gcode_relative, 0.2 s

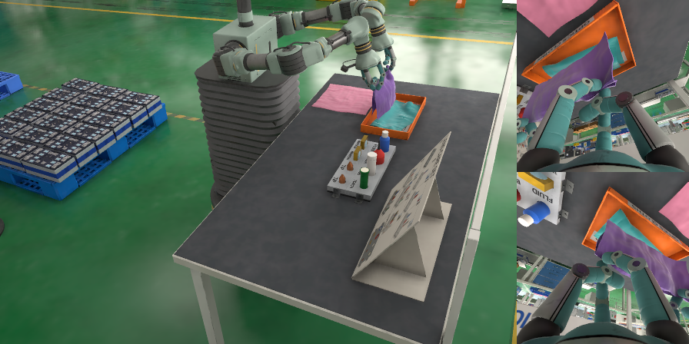R 632 -89 187, 33 0 -94, 0 100 0, 10, tips 0 23 114, 7 3 146, -8 3 146. L 632 105 187, 34 0 -94, 0 100 0, 12, tips 0 -25 107, 10 -5 147, -7 0 145. Base. Camera 1060 -1712 990, -43 69 -58, 88 47 -9

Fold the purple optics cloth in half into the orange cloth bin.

T1 G91 G1 X24.6 Y3.2 Z-0.2 A0.0 B-2.7 C0.0 S7.1
T2 G91 G1 X23.2 Y3.8 Z-1.1 A0.1 B-2.5 C-0.1 S0.0
T2 M100 (thumb) 0.0 -0.4 1.0
